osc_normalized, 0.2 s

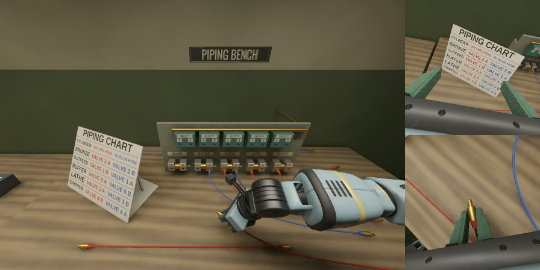R 435 -74 938, 30 39 -87, 78 -63 -2, 15. L 360 516 1251, 83 -9 -55, -11 -99 0, 110. Base. Camera 170 0 1404, 87 0 -49, 0 -100 0

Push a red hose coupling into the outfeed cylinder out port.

[0.136, 0.101, 0.021, -0.001, 0.002, -0.230, 1.00, 0.000, 0.000, 0.000, 0.000, 0.000, 0.000, -1.00, 0.000, 0.000, 0.000]
